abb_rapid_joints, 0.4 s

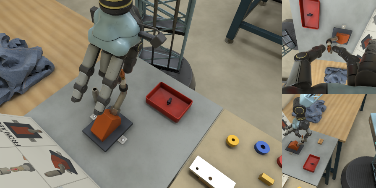R joints -7 31 -3 108 2 41 19, 686 54 188, 0 -1 -100, 96 -27 0, 20, tips 0 -23 176, 30 121 160, 0 20 178, -30 125 157. Torso joints 564. Camera 1002 202 564, -57 -18 -80, -31 95 1
MoveAbsJ [-7.4,31.4,-2.9,108.1,1.8,40.7,19.2], vmax, fine, tool0;
g_MoveTo 20.1;
Set_thumb [0.0,-23.0,175.8];
Set_index [30.3,121.3,160.1];
Set_middle [0.0,20.3,177.6];
Set_ring [-30.3,124.7,157.1];
Set_torso [563.6];

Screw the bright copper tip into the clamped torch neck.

MoveAbsJ [2.1,31.7,9.1,108.0,-7.6,41.1,-20.4], vmax, fine, tool0;
Set_thumb [0.0,-22.2,175.3];
Set_index [30.3,125.5,155.9];
Set_middle [0.0,20.2,177.3];
Set_ring [-30.3,124.9,156.5];
